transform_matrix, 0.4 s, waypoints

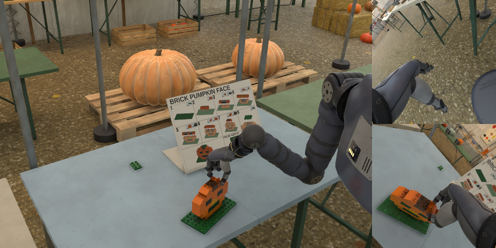R 413 -280 921, 2 1 -100, 72 -69 0, 15, tips 16 25 124, 15 65 125, 7 45 63, -10 43 56, -22 42 51. L 185 249 775, -6 -2 -100, -100 -6 6, 96, tips 15 12 123, 21 -106 124, 4 -106 125, -13 -107 122, -28 -104 102. Base. Camera 638 711 1676, -10 -87 -48, -99 11 2
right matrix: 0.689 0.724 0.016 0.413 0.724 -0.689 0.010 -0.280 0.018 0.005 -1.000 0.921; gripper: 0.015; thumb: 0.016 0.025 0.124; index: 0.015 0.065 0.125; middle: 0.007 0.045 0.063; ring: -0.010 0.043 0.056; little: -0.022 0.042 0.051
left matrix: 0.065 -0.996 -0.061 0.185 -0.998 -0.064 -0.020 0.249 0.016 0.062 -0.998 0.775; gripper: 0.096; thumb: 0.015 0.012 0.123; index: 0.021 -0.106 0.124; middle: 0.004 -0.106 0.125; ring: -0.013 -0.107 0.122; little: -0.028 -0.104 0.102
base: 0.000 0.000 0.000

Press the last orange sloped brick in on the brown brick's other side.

right matrix: 0.689 0.725 0.010 0.413 0.725 -0.689 0.012 -0.280 0.015 -0.001 -1.000 0.910; gripper: 0.000; thumb: 0.019 0.061 0.110; index: 0.022 0.030 0.108; ring: -0.010 0.044 0.056
left matrix: 0.066 -0.996 -0.060 0.186 -0.998 -0.064 -0.019 0.249 0.015 0.062 -0.998 0.775
